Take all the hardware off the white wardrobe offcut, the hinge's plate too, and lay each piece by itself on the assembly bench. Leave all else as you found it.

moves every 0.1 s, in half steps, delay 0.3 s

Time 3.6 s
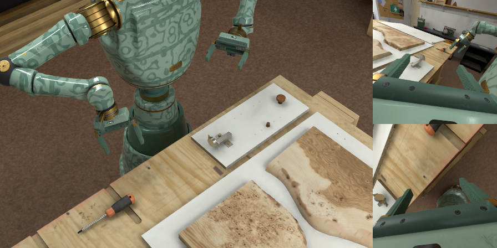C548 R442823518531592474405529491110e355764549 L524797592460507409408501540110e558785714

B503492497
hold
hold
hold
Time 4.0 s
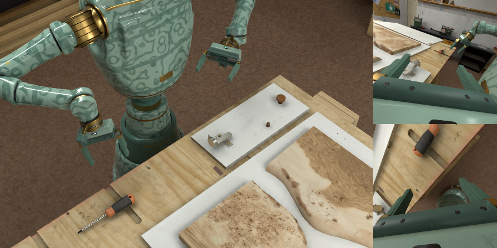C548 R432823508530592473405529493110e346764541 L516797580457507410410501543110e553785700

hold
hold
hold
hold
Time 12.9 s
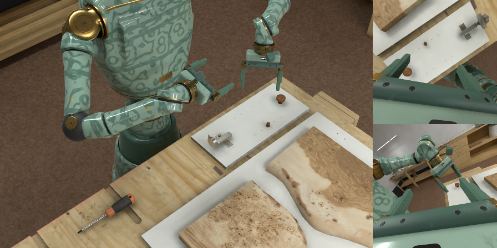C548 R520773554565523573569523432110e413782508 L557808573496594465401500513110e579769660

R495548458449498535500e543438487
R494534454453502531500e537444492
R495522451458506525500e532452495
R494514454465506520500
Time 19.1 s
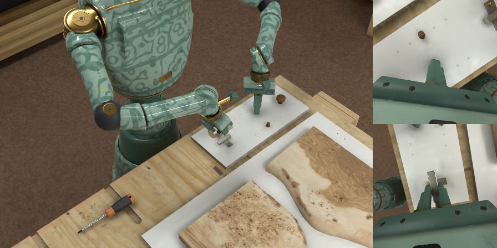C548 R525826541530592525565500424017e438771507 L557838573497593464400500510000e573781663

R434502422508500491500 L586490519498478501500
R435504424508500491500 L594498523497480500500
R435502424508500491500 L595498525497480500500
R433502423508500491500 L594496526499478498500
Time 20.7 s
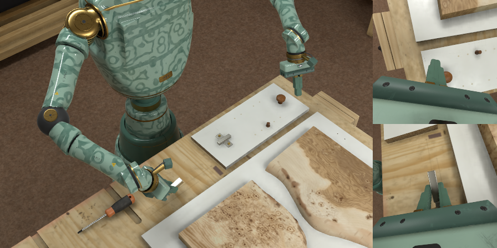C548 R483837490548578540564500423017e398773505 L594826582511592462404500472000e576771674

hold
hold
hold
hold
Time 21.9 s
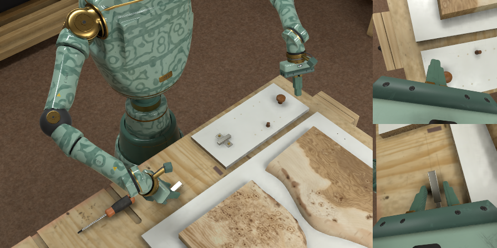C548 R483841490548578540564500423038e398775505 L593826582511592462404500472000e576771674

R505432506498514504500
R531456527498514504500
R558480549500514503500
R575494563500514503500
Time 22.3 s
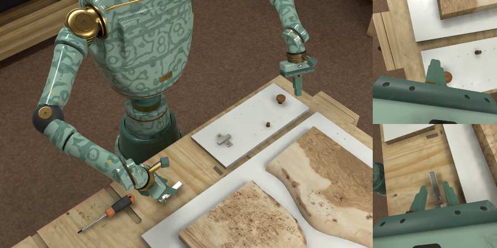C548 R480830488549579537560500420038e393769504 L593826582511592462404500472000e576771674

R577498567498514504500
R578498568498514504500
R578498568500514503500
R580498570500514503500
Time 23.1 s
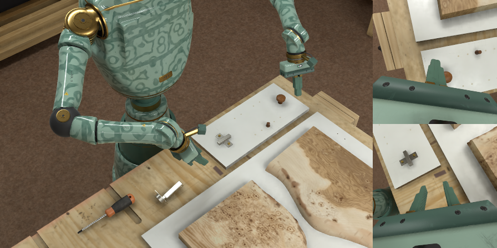C548 R506825511550583525543501410038e409772503 L593826582511592462404500472000e576771674

R577498567498514504500
R576498568498514504500
R577500569498514504500
R577500569497514502500
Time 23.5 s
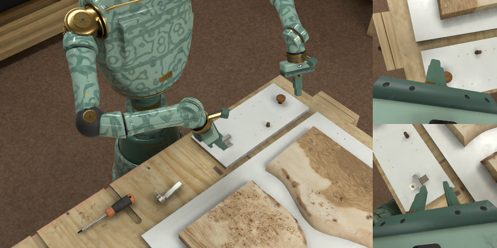C548 R526825528549585517531501405038e427775506 L594826582511592462404500472000e576771674

R577498569498514501500
R576498568498514504500
R576498568498514504500
R557498554500512503500
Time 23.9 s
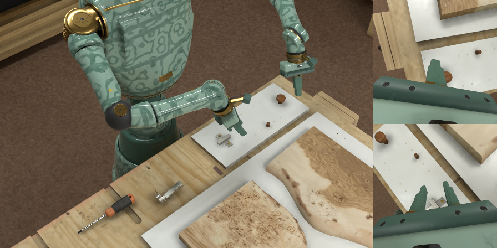C548 R543825543548587511521500402038e448776514 L594826582511592462404500472000e576771674

R525498526
hold
hold
hold
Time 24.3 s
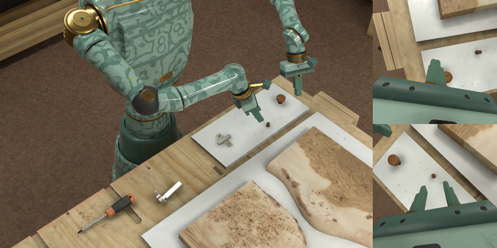C548 R558825558546588505511500401038e465774527 L594826582511592462404500472000e576771674

R500500500
R503506500 L498506501
R516532501 L498542501500498500500
R530558502e523514536 L500578503
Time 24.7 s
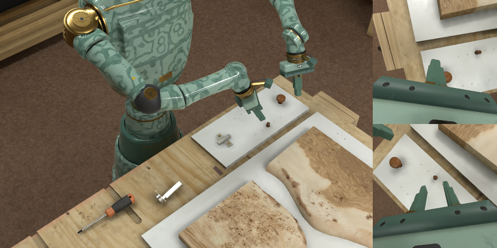C548 R559824558547588505510500401038e466774528 L593826582511592462404500472000e576771674

R532562503e525508536 L500574503
R526550500 L500548503500500500500
R513526500 L498520501
R493486501500500500500 L499504498500500500514
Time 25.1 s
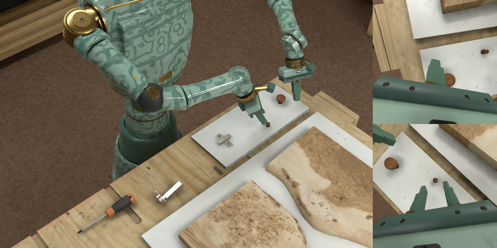C548 R562831558546588505510500401038e468776532 L593835582511592462404500471000e574774673

L499502498500500500505
hold
R500502500
hold
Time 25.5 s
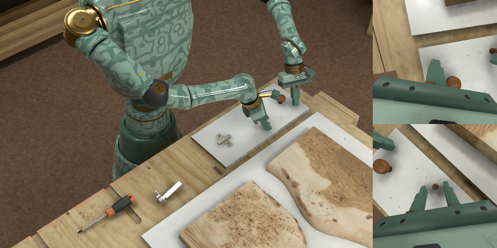C548 R565836559546588505510501401038e471777535 L593839583511592462404500471010e574776673

L498500501
R502504499 L498502501
R504508499499500498500 L498506501
R506510501 L498510501
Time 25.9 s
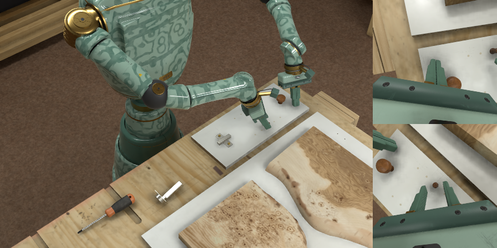C548 R565836558546589505510501401038e470777535 L593839582511592462404500471000e574776673

R506508501 L498512501
R503504500500502500500
hold
hold
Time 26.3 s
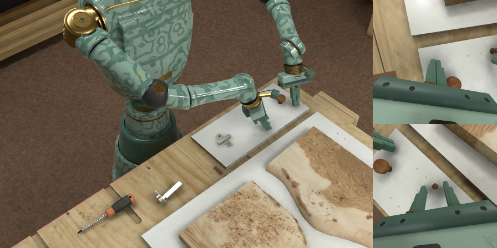C548 R566838558547588505510500401038e471777536 L593839582512592462404500471000e574776673

R502500499500500500462
hold
R501500502
hold
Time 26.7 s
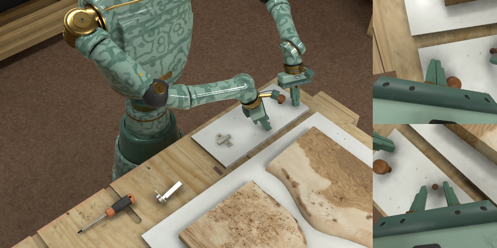C548 R566838558547588504510500400038e471778537 L593839582512592461404500471000e573776673

hold
R501492502
R501480502
R500454500
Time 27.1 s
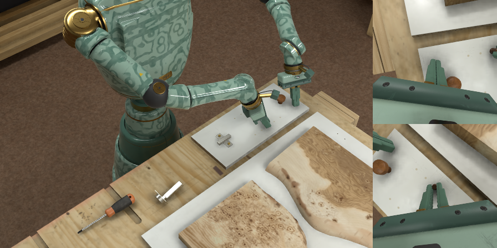C548 R566838558547588504509500400010e471778537 L593839582512592462404500471000e574776673

R500432500
R500450500
R502480499
hold
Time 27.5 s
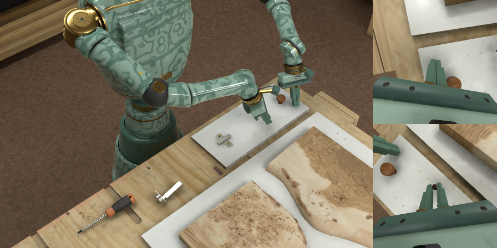C548 R566831559547588504510500400010e471775535 L593839582512592462404500471000e574776673

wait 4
R502502499
hold
hold
R500492500 L500492503511510501500
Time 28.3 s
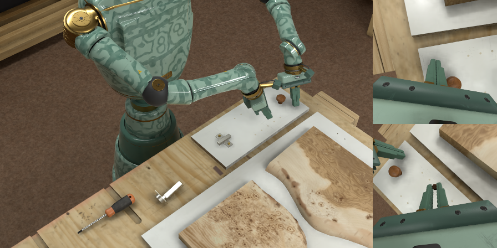C548 R566827559547588504510500400010e472772533 L593839582512592461404500471000e574776673

R495486496 L496472505520518502500
R463488478500502497500 L495454504521522501500
R428494460501506494500 L489452506521524501540
R411498450501508494500 L481458508522522503540
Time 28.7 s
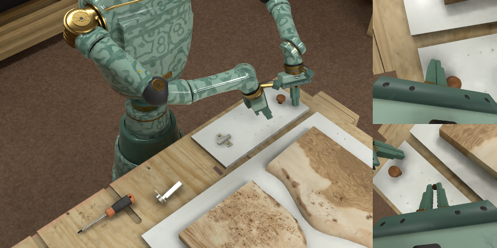C548 R566826558547588504510500400010e472771533 L593839583510593464403501474000e574776672

R409500449499508496500 L475462510524522502535
R412502452499506496500 L469468512523522500500
R412502452501506494500 L461472512521522501500
R411500450501508494500 L457474513522522503500
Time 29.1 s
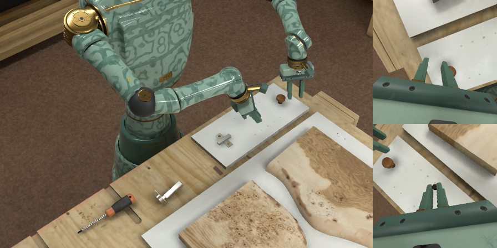C548 R556825552550587503506500400010e459773520 L592830584505597476401502489030e578770667

R409500449499508496500 L459476512521530501500
R411502450499508496500 L473486508514558499500
R411502450499508496500 L490494503507588499500
R411500450501508494500 L498498501503602500500
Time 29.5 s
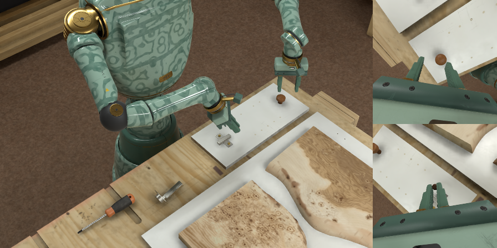C548 R534825540554584499500499400010e439774509 L583823587501600494400501508050e580766662

R412500449501508494500 L500500500500606500500
R412500449499506496500 L500500500500606500500
R411500450498506494500 L500498500500606500500
R411500450499508493500 L501498502500606500500
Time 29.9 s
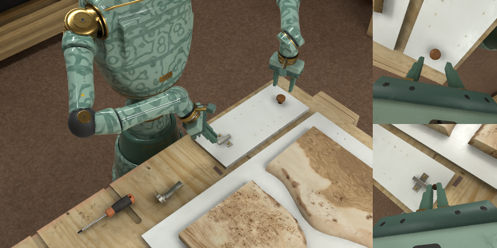C548 R515825528557582496494499400010e416774504 L580821588500600501422500562050e581761659

R411500450501508494500 L498500501500604500500
R413500451499508496500 L498500501502604499500
R413500451499508496500 L501498502502598499500
R412500452499506493500 L500498500500560500500
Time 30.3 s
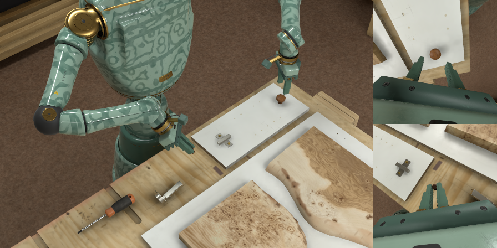C548 R495825517561579492488499401010e392770505 L580821588500600500492500600050e582757659

R412502452499506493500 L500500500500520500500
R422508455499508496500
R434518460499506496500
R456542476500504497500
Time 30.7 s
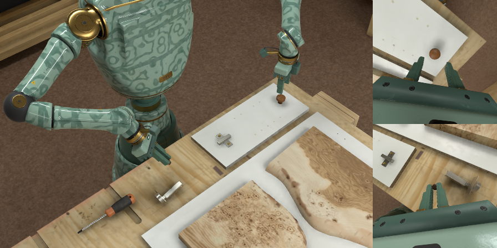C548 R476825506564576489483500402010e372762511 L580821588500600500554500584050e582754659

R479562489
R492562496
R497548500
R500526500
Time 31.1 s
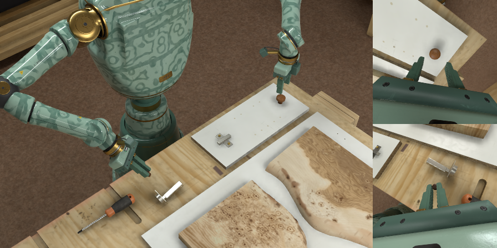C548 R462830498566574486478500402010e362756517 L580821588500600500555500583050e582754659

hold
hold
hold
R500502500500500500515
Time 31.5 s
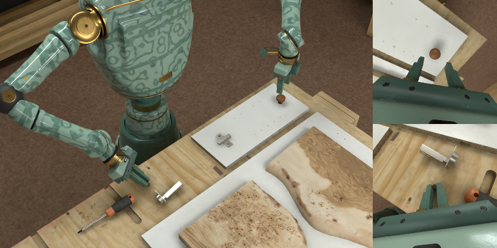C548 R461840497566574485478500402010e365761516 L580822588500600500555500583050e582754659

R498502501500500500514
hold
hold
R500474500500498503500
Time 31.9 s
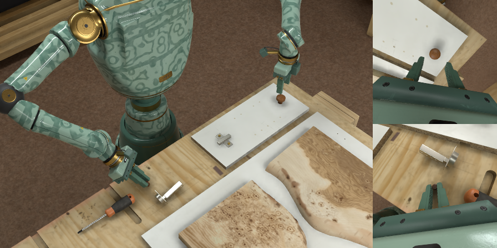C548 R461840497566574485478500402012e365761516 L580821588500600500555500583050e582754659

R500434500499492506500
R509418508501488507500
R524428522501488507500
R544454534499488506500e524498482
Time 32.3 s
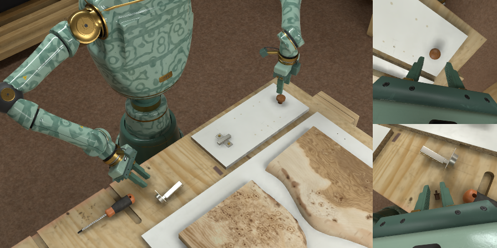C548 R461836497565575486479500402024e364760516 L580822588500600500555500583050e582755659

R567482550501488507500
R580498557501488507476
R584502559499488506500
R584502559499488506500
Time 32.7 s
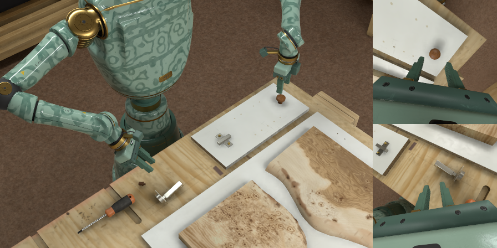C548 R468823503562578492488499401024e365755515 L580821588500600500555500584050e582754659

R582502560501488507500
R582502560501488507500
R582502560499488506500e604526480
R582502560499490506500e605518485
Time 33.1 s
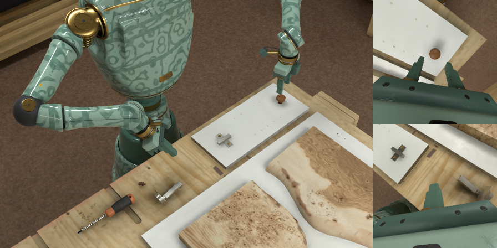C548 R486824516558581497498498400000e381764507 L580821588500600500555500583050e582754659

R581502561501488507500
R579502560501488507500
R579502560499488506500
R582502560499488506500
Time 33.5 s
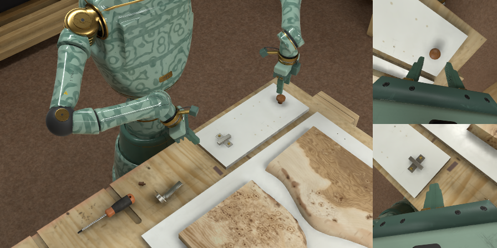C548 R505825529554584502507498400000e404770503 L580822588500600500555500583050e582754659

R582502560499488506500
R582500560499488506500
R579502560499488506500
R579502560501488507500
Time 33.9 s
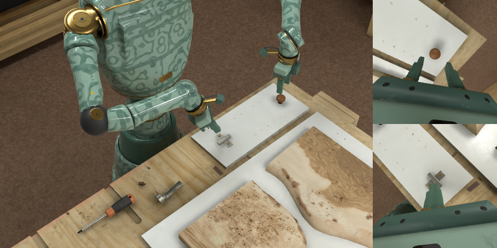C548 R523826543549587507517499401000e428773505 L580821588500600500555500583050e582754659

R581502559501488507500
R561500546500492503500
R529498521500496500500
R504498502
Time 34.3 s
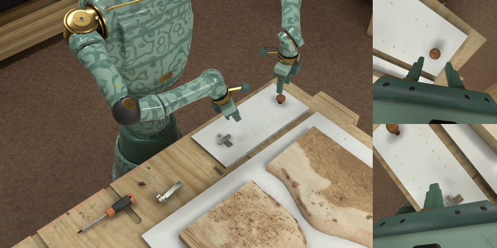C548 R541827556543590511526500403000e451773514 L580821588500600500555500583050e582754659

L497498500
hold
hold
hold
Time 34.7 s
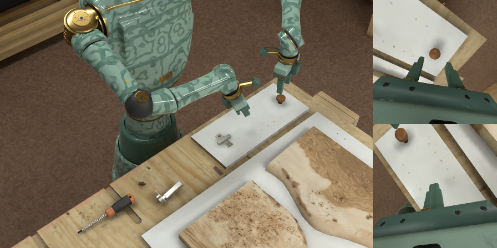C548 R546827560541590512529500404000e459772520 L580821588500600500555500583050e582754659

R498498501
hold
hold
R498538501 L498534501
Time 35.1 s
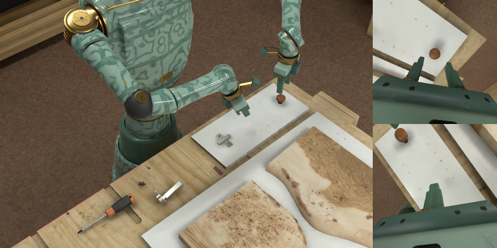C548 R546827560542590512529500404000e459772520 L580822588500600500555500583050e582754659

R498574501 L496568501
R498562501 L496574501
R497532500 L498560501
R497518500 L498534501500500500500
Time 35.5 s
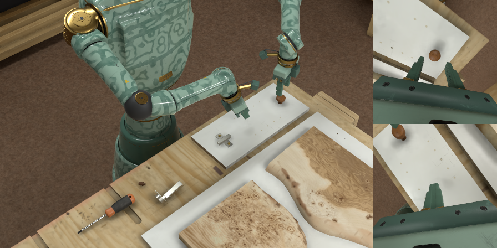C548 R546832561542590513529500404000e459774521 L580827588500600500555500583050e582756658

R497516500
hold
hold
hold
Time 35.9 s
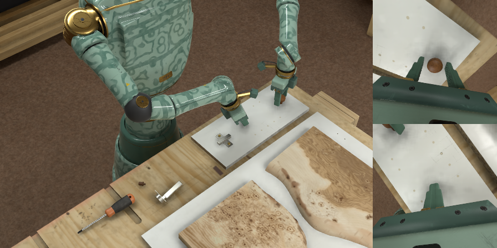C548 R546839561542590512529500404000e458779523 L579837588500600500555500583050e581761657

hold
L500500500500500500460
L500500500500500500460
L500500500500500500467
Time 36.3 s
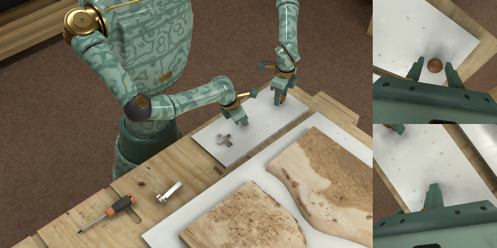C548 R546839561543590512529500404000e458779523 L579837588500600500555500584050e581761657

hold
L500500500500492500500
L500498500500454500500
L500498500500412500500
R498514501500502503500 L500496500500394500500e495522506
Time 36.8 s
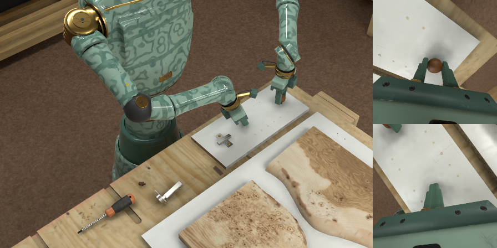C548 R546839561543590513529500404000e458779523 L579837588500600500555500584032e581761657

L500496500498388501500
L500496500498390501500
L500496500500390500500
L498496501500390500500
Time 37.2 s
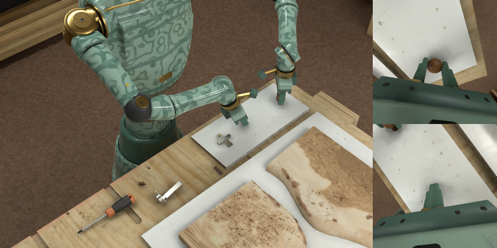C548 R546839561543590512528500404000e458779523 L579837588500600501504499600032e581764657

L498496501497390500500
L498496501497392500500
L498496501500390500500
L498496501500390500500
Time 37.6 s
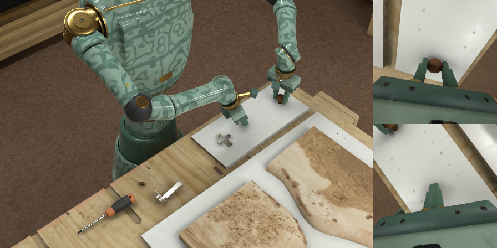C548 R546839561542590512528500404000e458779523 L579837588500600501421499562032e579768658

L498496501500390500500
L498496501500390500500
L497496500500390500500e487526503
L497496500500390500500e491516502
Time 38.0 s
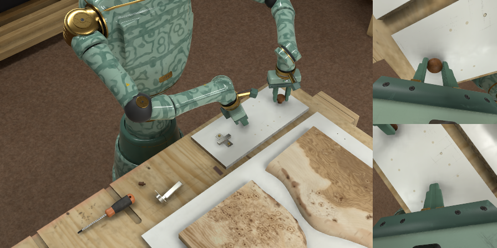C548 R546839561542590512528500404000e458779523 L580837588500600500401500483032e578772659

L497496500498392501500
L494496499498392501500e500502500
L496496498498390501500e504494499
L496496498498392501500
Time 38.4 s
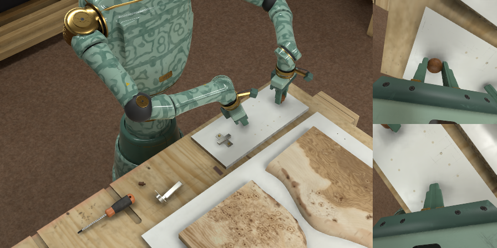C548 R546839561542590512528500404000e458779523 L580837588500600500439500421032e576777659

L496496498498392501500e498502501
L495496496498392501500e503494500
L495496496498392501500e500498500
L496496495497392500500e498502501
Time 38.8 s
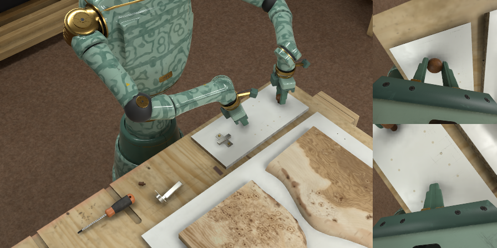C548 R546839561542590512528500404000e458779523 L580837588501600501527501404032e576778659

L496496495497390500500e501498502
L496496495497392500500
L496496495497398500500
L498496494497436500500
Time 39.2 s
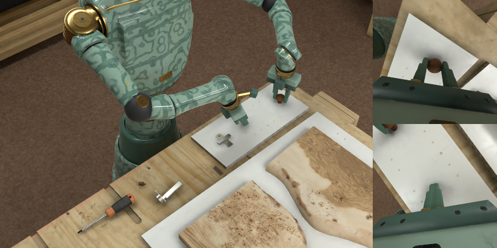C548 R546839561542590512528500404000e458779523 L580837589500600501589501455032e576777659

hold
hold
hold
L498496494499502498514
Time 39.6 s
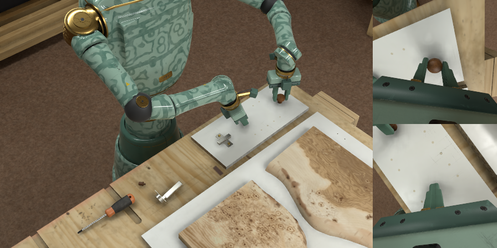C548 R546839561542590512528500404000e458779523 L580837589500600501599500513032e574780659

hold
hold
L502500499498500501500
L503500500498524501500
L503500500500570500500
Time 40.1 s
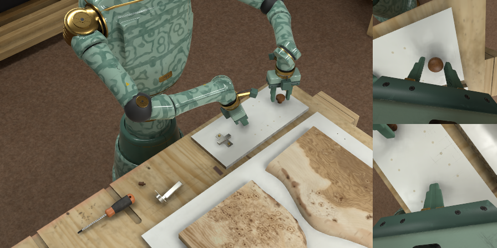C548 R546839561542590512528500404000e458779523 L579836588500600501599500513046e574780659

L500500500502600499500
L500502500502608499500
L502502499500610500500
L502500499500610500500
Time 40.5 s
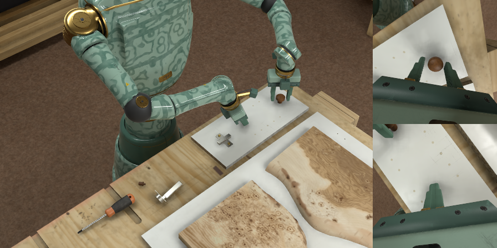C548 R546839561542590512528500404000e458779523 L579836588500600500599500489046e575778659

L502500499500610500500
L502500499501608502500
L503500500501608502500
L503500500500608500500
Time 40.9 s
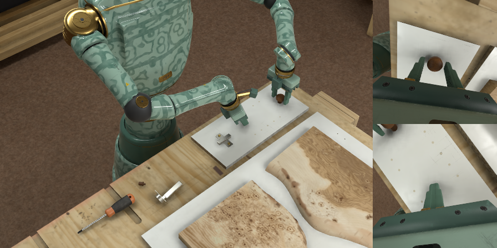C548 R546839561542590512528500404000e458779523 L579837588500600500567500425046e577773659

L502500499499610498500
L500500500500610500500
L500500500502608499500
L502500499502610499500
